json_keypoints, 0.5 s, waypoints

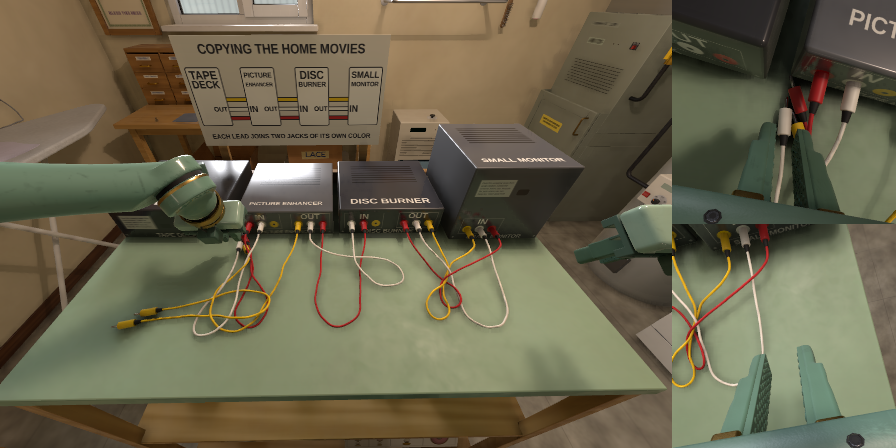R 427 -378 174, 45 -1 -89, 0 -100 1, 22. L 583 230 62, 44 3 -90, 7 -100 0, 15. Base. Head 0 41. Camera 179 0 452, 75 0 -66, 0 -100 0
{"right": {"points": [373.3, -376.4, 281.0, 426.8, -356.6, 173.4, 426.9, -398.9, 173.9]}, "left": {"points": [530.4, 226.4, 169.7, 584.0, 213.2, 61.7, 581.7, 247.6, 61.9]}, "base": [0.0, 0.0, 0.000], "head": [0.000, 0.722]}

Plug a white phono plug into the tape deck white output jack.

{"right": {"points": [373.1, -376.6, 281.0, 426.7, -356.7, 173.4, 426.8, -399.0, 173.9]}, "left": {"points": [512.5, 214.8, 131.2, 567.0, 209.0, 23.3, 561.3, 240.2, 23.4]}}
